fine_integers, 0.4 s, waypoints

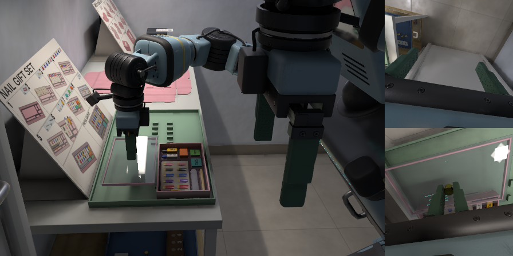R 595 -187 69, 1 0 -100, 0 -100 0, 17. L 387 261 332, 0 0 -100, 0 100 0, 110. Base. Camera 494 582 536, -5 -88 -46, -100 5 2
59505,-18664,6936,31409,8,102,1662,38729,26112,33227,6,31412,-7,11000,0,0,0

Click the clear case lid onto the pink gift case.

50516,-18221,7936,31375,179,-24,823,38698,26095,33239,4,31408,0,11000,8,-3,2
